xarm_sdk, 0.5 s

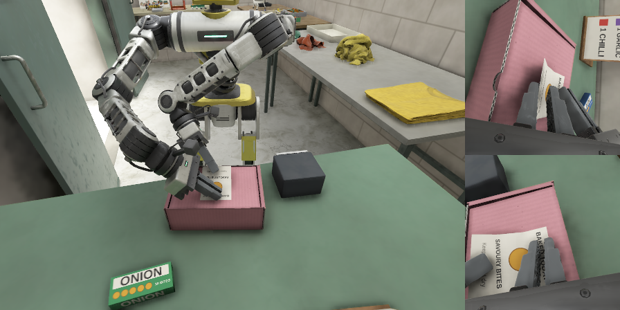R 566 18 101, 0 71 -70, 100 1 1, 7. L 490 9 114, 56 54 -63, 74 1 67, 12. Base. Camera 968 77 537, -78 -3 -62, -2 100 -2
right.set_servo_cartesian([566.3, 18.5, 101.0, 179.4, -45.3, 90.7])
right.set_gripper_position(56)
left.set_servo_cartesian([490.3, 9.2, 113.6, 133.0, -23.2, 113.4])
left.set_gripper_position(96)
base.move(0.0, 0.0, 0.0)

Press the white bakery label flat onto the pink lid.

right.set_servo_cartesian([565.6, 19.4, 94.5, 179.8, -45.0, 90.5])
right.set_gripper_position(67)
left.set_servo_cartesian([487.7, 8.2, 114.7, 133.3, -22.8, 113.2])
left.set_gripper_position(129)
